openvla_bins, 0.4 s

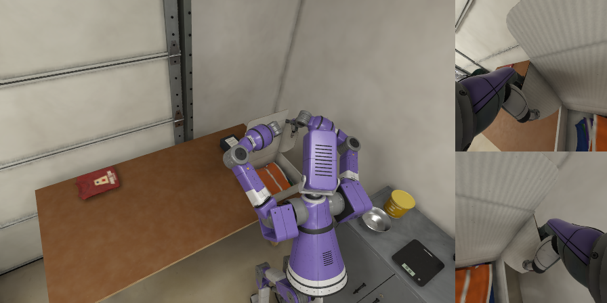R 396 -113 1663, -7 71 70, 15 -68 71, 33, tips 15 25 124, 20 75 123, 4 71 126, -12 69 122. L 126 -14 1533, -8 71 70, 93 30 -20, 35, tips 15 -23 124, 20 -76 124, 4 -70 125, -13 -70 122. Base. Camera 1390, 8 -71 -70

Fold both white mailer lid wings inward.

128 134 123 131 106 106 129 128 122 128 129 134 129 128 134 128 128 134 128 136 131 126 125 149 149 138 128 134 128 129 122 129 128 122 128 128 121 128 128 128 128
